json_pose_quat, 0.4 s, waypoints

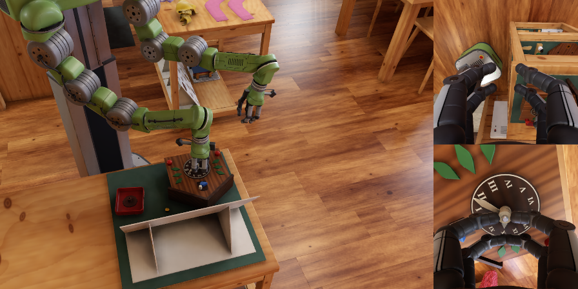R 573 28 85, 2 2 -100, -58 82 1, 12, tips 18 -15 130, 18 13 131, -18 6 130, -18 -6 130. L 550 310 143, -14 -21 -97, 85 -52 -1, 27, tips 18 21 146, 18 -22 146, -18 -22 146, -18 22 146. Base. Camera 1287 -717 1277, -45 53 -72, 74 68 3
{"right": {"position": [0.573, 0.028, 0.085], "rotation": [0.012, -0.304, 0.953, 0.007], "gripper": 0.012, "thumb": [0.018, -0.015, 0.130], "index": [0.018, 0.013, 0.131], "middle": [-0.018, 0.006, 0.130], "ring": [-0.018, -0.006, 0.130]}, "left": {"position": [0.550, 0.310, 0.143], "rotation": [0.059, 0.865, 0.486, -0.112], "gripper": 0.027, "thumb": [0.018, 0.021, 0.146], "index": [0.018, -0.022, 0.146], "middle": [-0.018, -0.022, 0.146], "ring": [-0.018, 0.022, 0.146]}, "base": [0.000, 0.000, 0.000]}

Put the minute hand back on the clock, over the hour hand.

{"right": {"position": [0.573, 0.028, 0.082], "rotation": [0.016, -0.304, 0.953, 0.005], "gripper": 0.000, "thumb": [0.018, -0.007, 0.127], "index": [0.019, 0.000, 0.123], "middle": [-0.018, -0.005, 0.123], "ring": [-0.018, 0.005, 0.123]}, "left": {"index": [0.018, -0.021, 0.146], "ring": [-0.018, 0.021, 0.146]}}
